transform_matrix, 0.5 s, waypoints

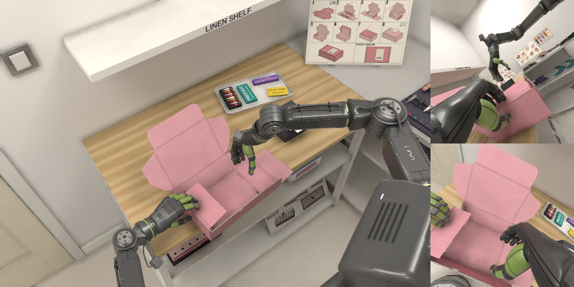R 540 -81 920, -29 23 -93, 96 3 -28, 59, tips 15 9 125, 21 83 125, 4 84 125, -12 84 122, -27 86 109. L 532 127 854, 7 -69 -72, -8 72 -69, 30, tips 15 -27 124, 21 -70 126, 4 -74 127, -13 -68 121, -27 -69 109. Base. Camera 3 340 1846, 55 -33 -77, -57 -82 -6
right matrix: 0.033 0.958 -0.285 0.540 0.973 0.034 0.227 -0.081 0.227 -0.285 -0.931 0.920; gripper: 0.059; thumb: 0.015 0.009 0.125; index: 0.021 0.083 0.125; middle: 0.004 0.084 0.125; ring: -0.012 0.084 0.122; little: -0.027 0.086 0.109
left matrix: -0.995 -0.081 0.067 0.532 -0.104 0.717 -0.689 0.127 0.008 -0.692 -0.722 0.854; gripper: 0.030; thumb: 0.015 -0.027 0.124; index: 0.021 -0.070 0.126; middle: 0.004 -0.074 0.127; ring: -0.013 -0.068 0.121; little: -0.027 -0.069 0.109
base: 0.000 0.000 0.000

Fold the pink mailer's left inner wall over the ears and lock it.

right matrix: 0.033 0.958 -0.284 0.540 0.974 0.033 0.225 -0.081 0.225 -0.284 -0.932 0.919; gripper: 0.014; thumb: 0.017 0.043 0.118; index: 0.021 0.066 0.123; middle: 0.004 0.074 0.124; ring: -0.012 0.083 0.122
left matrix: -0.995 -0.081 0.066 0.532 -0.104 0.718 -0.689 0.128 0.009 -0.692 -0.722 0.853; gripper: 0.008; index: 0.021 -0.064 0.124; middle: 0.004 -0.056 0.122; little: -0.027 -0.070 0.109
